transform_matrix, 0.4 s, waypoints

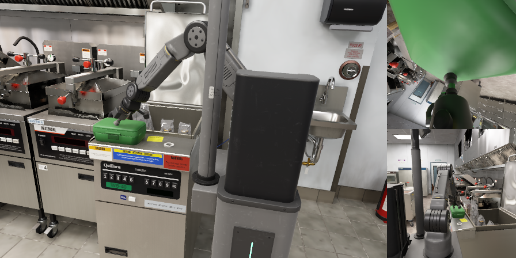R 210 592 74, 12 59 -80, -64 -57 -52, 40. Camera -791 66 466, 93 17 -34, 20 -98 5
matrix: 0.761 -0.637 0.120 0.210 -0.571 -0.571 0.590 0.592 -0.308 -0.518 -0.798 0.074; gripper: 0.040

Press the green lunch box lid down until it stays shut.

matrix: 0.765 -0.632 0.128 0.210 -0.567 -0.564 0.600 0.589 -0.307 -0.531 -0.790 0.089
